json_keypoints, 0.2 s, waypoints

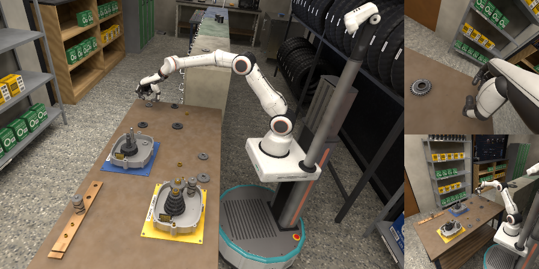R 749 -401 89, 4 0 -100, 91 -41 3, 21, tips 24 37 155, 24 97 156, 9 62 105, -14 57 93, -30 55 84. Base. Camera 703 1017 839, -18 -80 -57, -98 15 10
{"arm": {"points": [745.0, -400.9, 208.5, 730.5, -392.0, 88.0, 767.9, -409.0, 89.2], "thumb": [24.0, 36.8, 154.6], "index": [23.8, 96.5, 156.2], "middle": [9.2, 61.8, 104.9], "ring": [-14.0, 56.8, 93.4], "little": [-30.5, 55.4, 84.5]}, "base": [0.0, 0.0, 0.000]}

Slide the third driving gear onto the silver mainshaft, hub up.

{"arm": {"points": [735.7, -449.4, 191.6, 722.4, -440.5, 70.9, 757.4, -461.6, 72.5], "thumb": [23.9, 37.0, 154.6], "index": [23.8, 96.5, 156.1], "middle": [9.3, 61.8, 104.5], "ring": [-14.1, 57.3, 93.0], "little": [-29.6, 55.4, 84.0]}, "base": [-0.1, 0.0, 0.000]}
